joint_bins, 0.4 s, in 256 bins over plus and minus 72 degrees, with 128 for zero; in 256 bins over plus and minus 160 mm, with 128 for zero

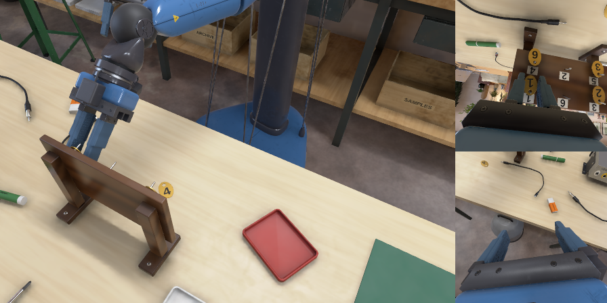R joints -22 -10 118 0 -62 160, 491 -51 111, 66 26 -71, 57 -79 24, 94. L joints -7 29 65 -19 -45 24, 777 184 124, 77 14 -62, -18 98 0, 27. Torso joints 789. Base. Camera 918 618 574, -50 -42 -76, -64 77 0

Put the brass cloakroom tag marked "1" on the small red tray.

128 128 128 128 128 128 255 127 123 137 129 124 126 63 128 128 128 128
